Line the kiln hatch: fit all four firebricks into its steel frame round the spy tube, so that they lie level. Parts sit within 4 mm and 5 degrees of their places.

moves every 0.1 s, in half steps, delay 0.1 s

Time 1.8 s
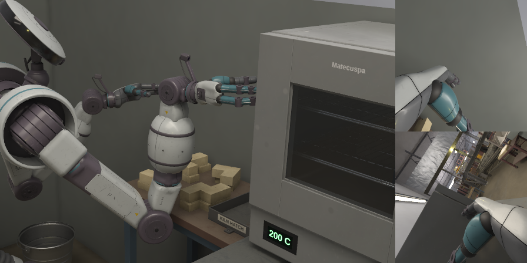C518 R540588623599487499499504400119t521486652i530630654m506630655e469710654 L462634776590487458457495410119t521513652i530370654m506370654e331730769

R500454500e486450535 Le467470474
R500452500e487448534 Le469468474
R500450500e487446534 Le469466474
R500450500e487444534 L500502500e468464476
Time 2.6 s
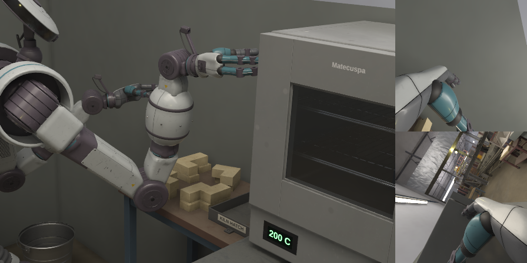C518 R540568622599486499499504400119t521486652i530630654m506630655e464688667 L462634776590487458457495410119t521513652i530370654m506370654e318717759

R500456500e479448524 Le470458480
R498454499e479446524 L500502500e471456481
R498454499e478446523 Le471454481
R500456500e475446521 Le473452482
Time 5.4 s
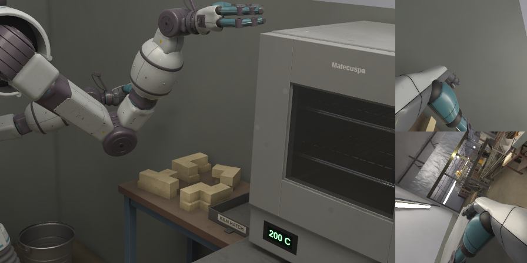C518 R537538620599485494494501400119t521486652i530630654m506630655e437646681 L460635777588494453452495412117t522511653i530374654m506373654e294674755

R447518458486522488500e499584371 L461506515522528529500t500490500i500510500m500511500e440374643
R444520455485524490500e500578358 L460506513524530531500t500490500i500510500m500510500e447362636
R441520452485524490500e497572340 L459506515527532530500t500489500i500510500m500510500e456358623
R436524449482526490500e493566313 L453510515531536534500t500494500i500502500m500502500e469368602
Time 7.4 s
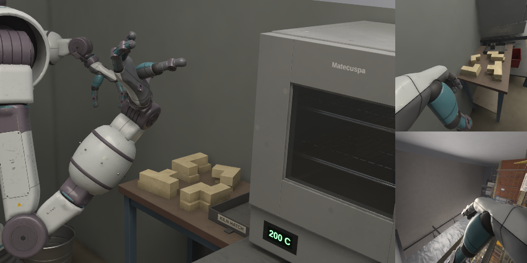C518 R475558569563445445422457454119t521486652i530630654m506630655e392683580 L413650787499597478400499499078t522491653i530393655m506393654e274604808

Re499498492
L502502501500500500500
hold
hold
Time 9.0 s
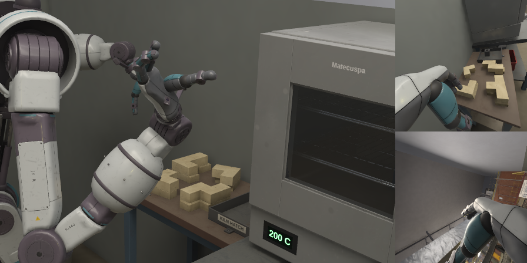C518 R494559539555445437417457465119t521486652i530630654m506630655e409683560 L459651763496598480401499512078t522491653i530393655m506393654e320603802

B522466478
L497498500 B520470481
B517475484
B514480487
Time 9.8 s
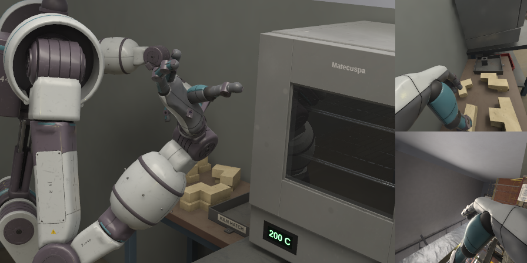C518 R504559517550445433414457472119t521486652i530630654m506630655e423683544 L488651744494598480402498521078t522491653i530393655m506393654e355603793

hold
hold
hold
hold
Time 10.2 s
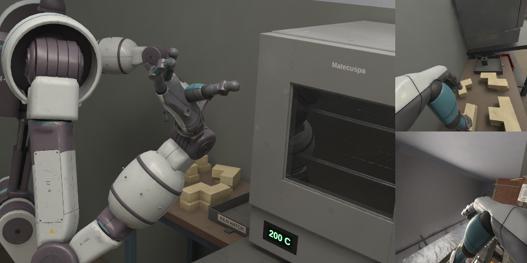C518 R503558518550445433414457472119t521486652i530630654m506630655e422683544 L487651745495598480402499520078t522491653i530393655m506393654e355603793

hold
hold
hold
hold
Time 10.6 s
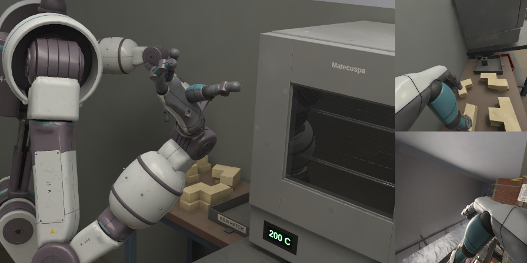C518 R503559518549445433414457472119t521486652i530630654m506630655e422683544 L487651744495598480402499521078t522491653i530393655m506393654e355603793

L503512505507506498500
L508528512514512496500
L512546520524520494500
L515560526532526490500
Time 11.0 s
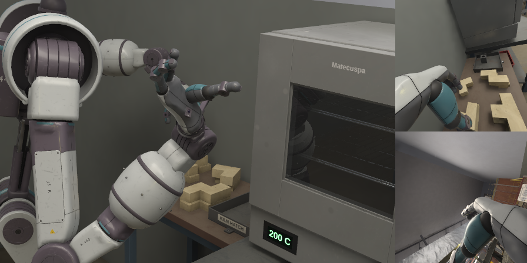C518 R503559518550445433414457472119t521486652i530630654m506630655e422683544 L488655746495599486403499526078t522491653i530393655m506393654e356604793

L517572533539532485500
L517580535541534480500
L514578536539534478500
L513572534535532480500
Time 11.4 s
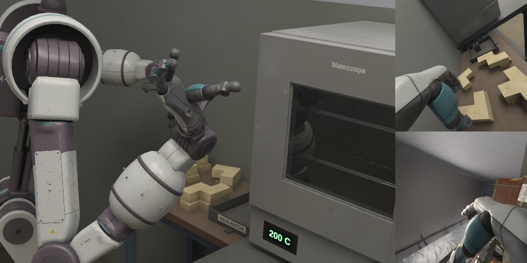C518 R503559518550445433414457472119t521486652i530630654m506630655e422683544 L492669754506599512411500546078t522491653i530393655m506393654e358609792

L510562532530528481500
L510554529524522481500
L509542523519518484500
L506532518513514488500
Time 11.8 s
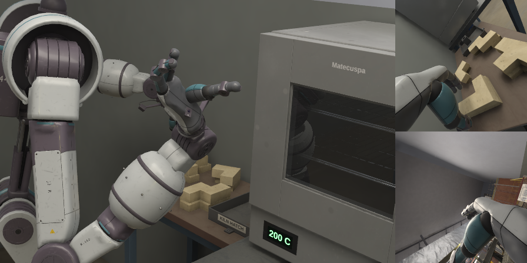C518 R503559518550445433414457472119t521486652i530630654m506630655e422683544 L494681761522593529421500562078t522491653i530393655m506393654e355612790

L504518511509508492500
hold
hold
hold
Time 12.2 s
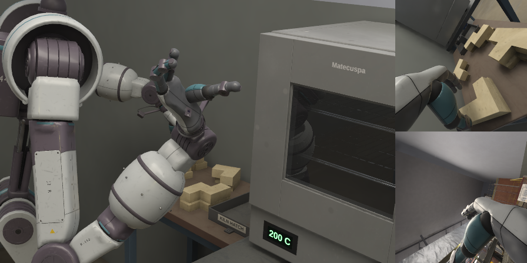C518 R503559518550445433414457472119t521486652i530630654m506630655e422683544 L495684763528590532425500566078t522491653i530393655m506393654e354613790

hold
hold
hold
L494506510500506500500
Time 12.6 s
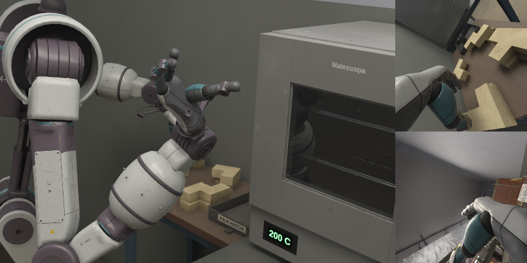C518 R503559518550445433414457472119t521486652i530630654m506630655e422683544 L495684763528590532425500566078t522491653i530393655m506393654e354613790

L488514521498512499500
L482520527498516499500
L482522527498516499500
L484520525500514500500
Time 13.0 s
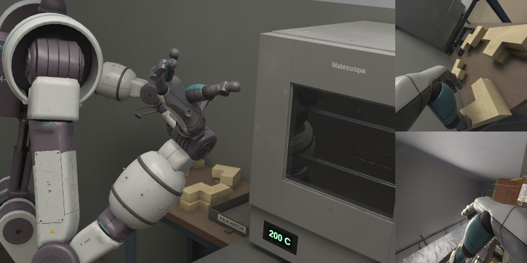C518 R503559518550445433414457472119t521486652i530630654m506630655e422683544 L493687766531590529430501572078t522491653i530393655m506393654e353609791

L488516521499512502500
L494510510
hold
L500500500
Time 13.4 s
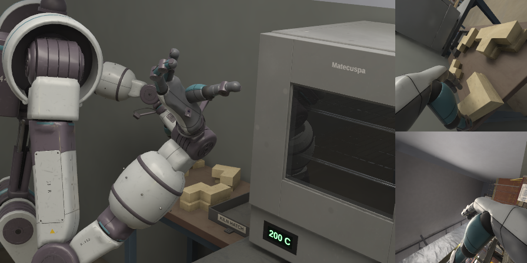C518 R503559518550445433414457472119t521486652i530630654m506630655e422683544 L491690770533591527435501576078t522491653i530393655m506393654e352607791

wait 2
L495500509
L491500516
L491500514
hold
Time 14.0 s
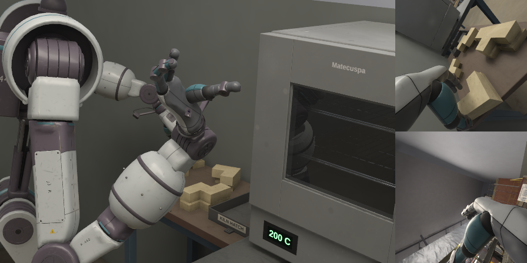C518 R503559518550445433414457472119t521486652i530630654m506630655e422683544 L490690771532591527435501576078t522491653i530393655m506393654e351606792

hold
hold
L499512502t500497500i500502500m500503500
L499526502t500495500i500504500m500505500
L497536503m500505500
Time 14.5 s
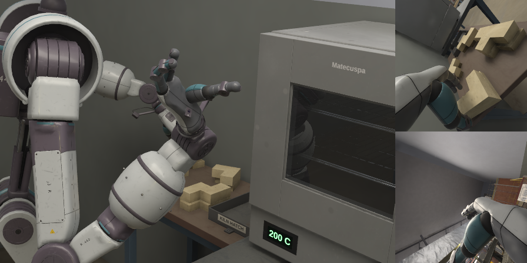C518 R503559518549445433414457472119t521486652i530630654m506630655e422683544 L489690772532591527435501576077t522491653i530393655m506394654e351605792

L499532504t500496500i500504500m500505500
L497526503501502498500t500496500i500504500m500505500
L499520502i500504500m500505500
L500512500t500496500i500505500m500505500
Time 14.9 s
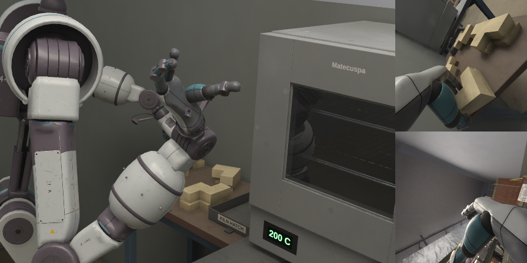C518 R503559518550445433414457472119t521486652i530630654m506630655e422683544 L489697772533591527435501576066t522485653i530399655m506400655e351609791

Lt500496500i500505500m500505500
Lt500496500i500505500m500505500
Lt500496500i500506500m499500500
Lt499496500i500506500m500499500
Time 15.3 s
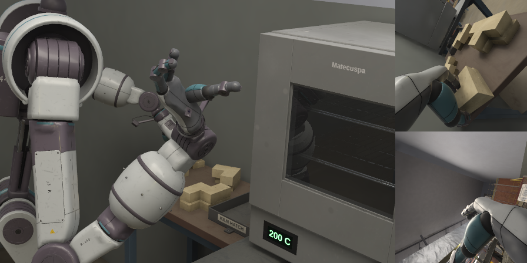C518 R503559518549445433414457472119t521486652i530630654m506630655e422683544 L489698772533590527436501577055t522481653i530405655m506405655e351609790

Lt499496500i500506500
L499500502t500496500i500501500
Lt500495500
Lt500495500
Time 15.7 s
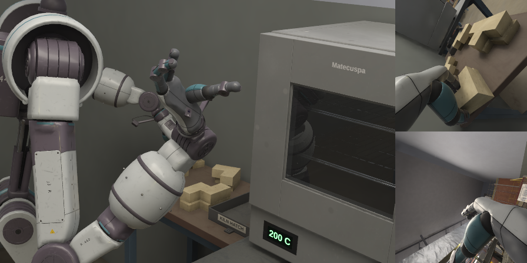C518 R503559518550445433414457472119t521486652i530630654m506630655e422683544 L489698772533590527436501577049t521475653i530408655m506404655e351609790

Lt500496500
Lt500496499i500507499m500503499
Lt501486496i500514497m500506498
Lt502476494i500520496m500510498
Lt502473493i500520495m500509498
Li500520495m500509498
Lt502473493
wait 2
L498490499
L498480499
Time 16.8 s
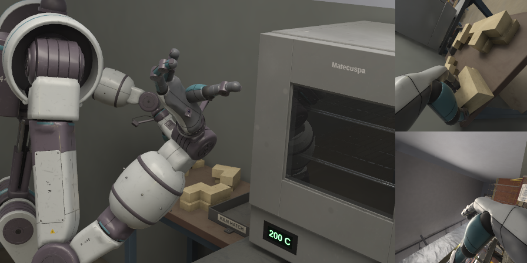C518 R503559518550445433414457472119t521486652i530630654m506630655e422683544 L489698772533590527436501577043t521472653i530410655m506407654e351609790

L500470500
L502466501
L501466498
L500470497
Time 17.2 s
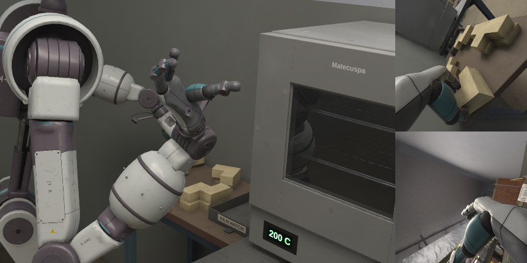C518 R503558518549445433414457472119t521486652i530630654m506630655e423683544 L489694773533590527436501577043t522472653i530410655m506407654e351607791

L498482499
hold
hold
hold
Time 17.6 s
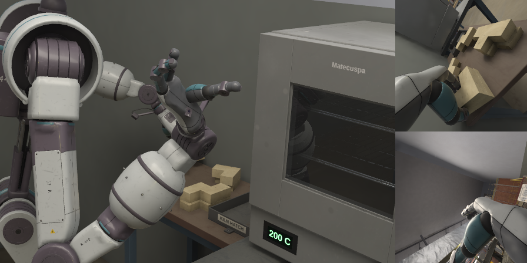C518 R503559518550445433414457472119t521486652i530630654m506630655e422683544 L489691772533590527436501577043t522472653i530410655m506407654e350605792

hold
L501496493499506502500
L504496485499514502500
L510496479499522502500
L511496475499530502500
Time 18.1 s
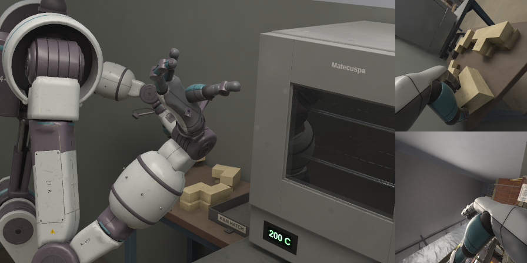C518 R503559518549445433414457472119t521486652i530630654m506630655e422683544 L490691771534591525441501580043t522472653i530410655m506407654e351606791

L514496468499538502500
L517498465499544502500
L517502467497544503500
L513508472497540503500
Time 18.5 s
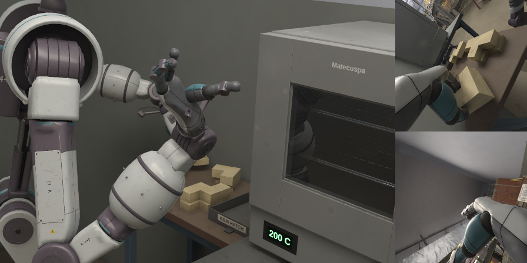C518 R503559518549445433414457472119t521486652i530630654m506630655e423683544 L493691764539591514465501593043t522472653i530410655m506407654e357612790

L508514481497536503500e541530492
L505520491499532502500e538524493
L502522501500524503500
L499520502500518503500
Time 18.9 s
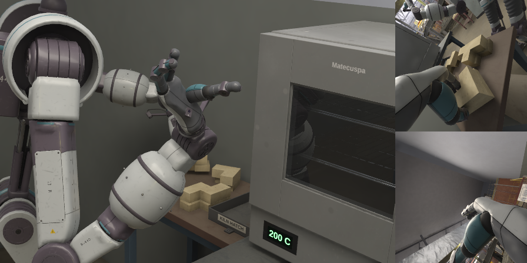C518 R503559518549445433414457472119t521486652i530630654m506630655e423683544 L495694761541591503488502599043t522472653i530410655m506407654e364619789

L497518500500510503500
L500512497
L500506500
L498500499500500500500
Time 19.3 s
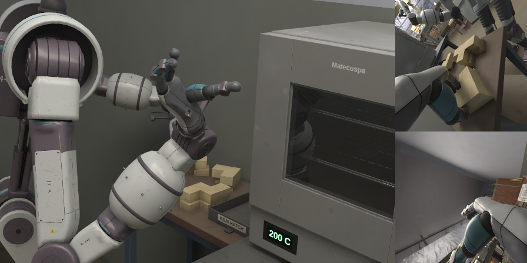C518 R503559518550445433414457472119t521486652i530630654m506630655e422683544 L495698761540592501495501600043t522472653i530410655m506407654e368622787

hold
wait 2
L500502500t501486497i499510498m500504499
L500500500t501500500i500501500m500501500
Lt500501500i500499500m500499500
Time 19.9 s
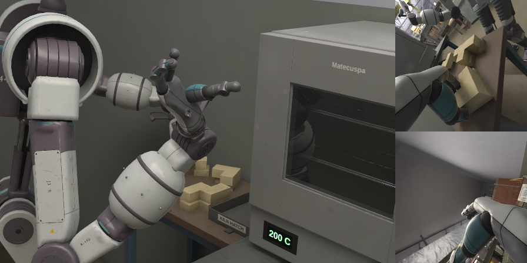C518 R503559518550445433414457472119t521486652i530630654m506630655e422683544 L495698761540592501495501600044t521473653i530410655m506407654e368622787

L500498500
L500486500t500500499i500499500m500499500
L500474500500498500500t500501500i500499500m500499500
L500466500500488503500t500504500i500495500m500495500
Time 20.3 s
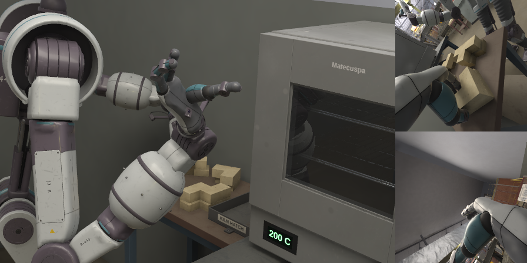C518 R503559518550445433414457472119t521486652i530630654m506630655e422683544 L495697761540592501495501600048t521475653i530408655m506405654e368622787

L500468497499474504500t500510500i500492500m500492500
L501474496496456507500t500512500i500490500m500489500
L501480496495444509500t500512500i500490500m500489500
L501484498494438510500t500511500i500490499m500489500
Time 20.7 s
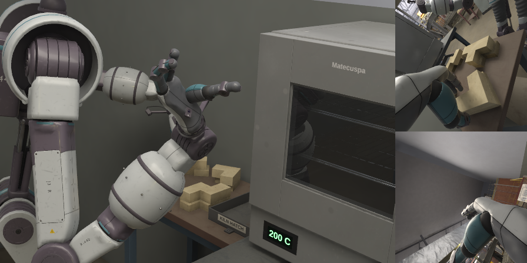C518 R503559518550445433414457472119t521486652i530630654m506630655e422683544 L495691761535593508473502596069t521485653i530398655m506395654e364618789

L501484496492436509500t500511500i500490499m500489500
L501484496491436508500t500511500i500489500m500489500
L501482496489436507500t500511500i500489500m500489500
L501482498490436505500t500511500i499490500m500490500
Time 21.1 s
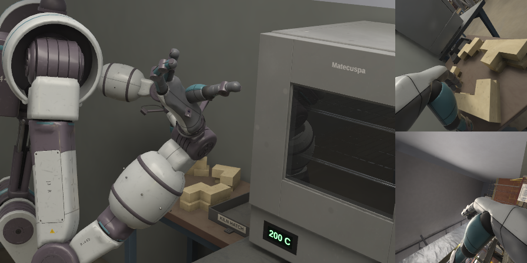C518 R503559518550445433414457472119t521486652i530630654m506630655e422683544 L494688760522596516434503575097t521500653i530384654m506381654e360613791

L500484497489436504500t500508500i499494500m500493500
L498486496489436504500i500496500m500497500
L498486496489436504500m500501500
L497486495489436501500m500502500
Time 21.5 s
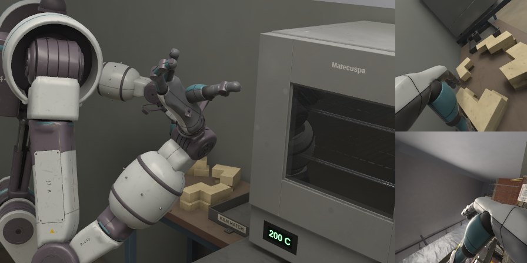C518 R503559518550445433414457472119t521486652i530630654m506630655e422683544 L494685760511598516408504538115t521510653i530375654m506373654e356612790

L494488495488436498500m500502500
L491494495488436498500
L490498494490434497500
L489504491490434497500
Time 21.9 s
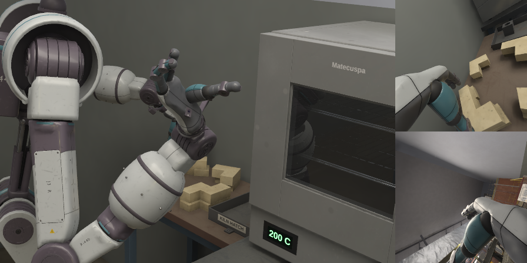C518 R503559518550445433414457472119t521486652i530630654m506630655e422683544 L492683758505599510400506494115t521510653i530375654m506375654e354619787

L489506491491434495500
L488508492491436495500e509572458
L488510492492436494500e515574455
L491512492492436494500
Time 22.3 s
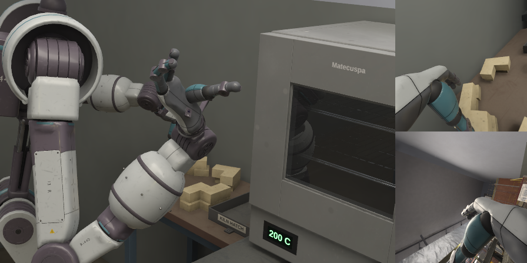C518 R503559518550445433414457472119t521486652i530630654m506630655e422683544 L490684756506600505413507451115t521510653i530375654m506375654e354632780

L491514492495436493500
L492514494495438493500
L491516492496440492500
L492514494498446493500e531564442
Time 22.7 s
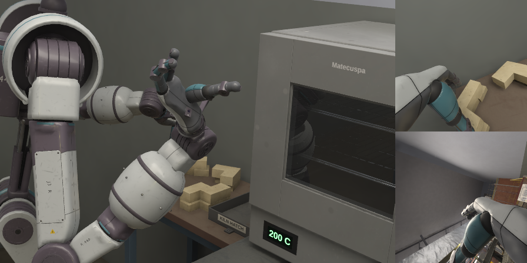C518 R503559518550445433414457472119t521486652i530630654m506630655e423683544 L489686755511599502443508418115t521510653i530375654m506375654e357648769

L494512495500452494500e533554449
L495510496501458496500e530544455
L495512496500464497500
L497510497500472497500
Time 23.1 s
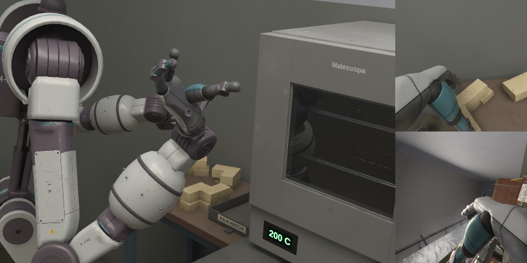C518 R503559518550445433414457472119t521486652i530630654m506630655e422683544 L488688754515599505472509404115t521510653i530375654m506375654e363659758

L497510497501478498500
L497506497
L498502499502494501500
hold
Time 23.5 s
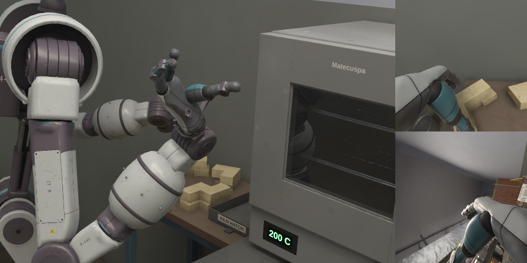C518 R503559518550445433414457472119t521486652i530630654m506630655e422683544 L487689754516598508485510402115t521510653i530375654m506375654e366664752

L500500500500500500500
L500500500
hold
L500508500
